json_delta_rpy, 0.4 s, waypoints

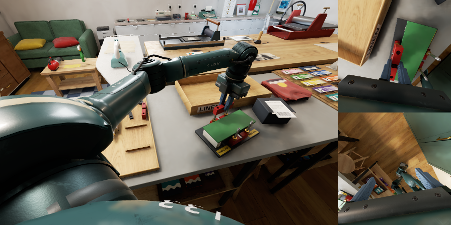R 319 -362 1094, -2 0 -100, -85 -53 2, 110. L 581 184 958, -2 2 -100, -32 -95 -1, 18. Base. Head 41 42. Camera 92 55 1328, 56 49 -67, 66 -75 0

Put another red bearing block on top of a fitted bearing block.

{"right": {"position": {"x": -0.1, "y": 0.0, "z": -0.3}}, "left": {"position": {"x": 2.3, "y": 1.4, "z": -0.8}, "rotation": {"roll": -0.2, "pitch": 0.0, "yaw": -0.1}, "grip": 0.10}, "base": {"forward": 0.0, "left": -0.1, "turn_left": 0.0}}
